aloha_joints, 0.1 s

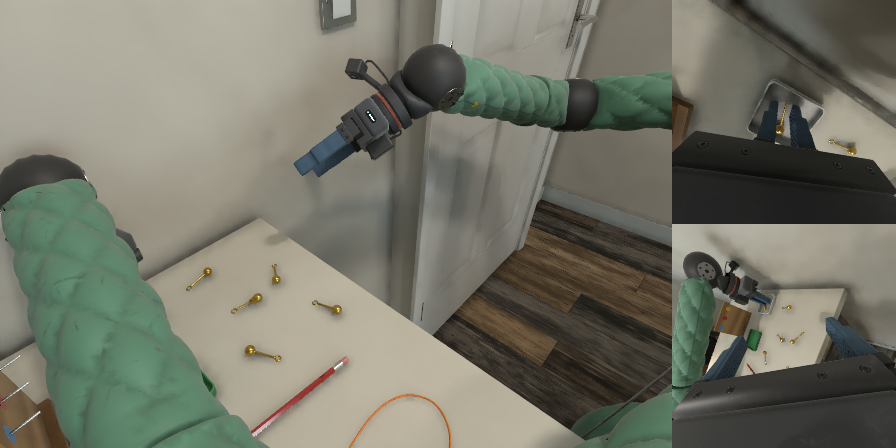R joints 74 -11 -71 92 -135 58 69, 627 540 155, 31 81 -50, 63 -57 -53, 110. L joints 43 82 -35 81 81 -94 23, 668 860 17, 5 2 -100, 46 -89 0, 18. Torso joints 535. Camera 180 788 439, 67 -42 -61, -57 -82 -6
[0.754, 1.431, -0.609, 1.419, 1.421, -1.647, 0.402, 0.16, 1.291, -0.191, -1.241, 1.608, -2.364, 1.010, 1.198, 1.00, 0.535]

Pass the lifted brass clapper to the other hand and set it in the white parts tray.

[0.765, 1.431, -0.603, 1.421, 1.419, -1.663, 0.403, 0.16, 1.291, -0.191, -1.241, 1.608, -2.364, 1.010, 1.198, 1.00, 0.535]
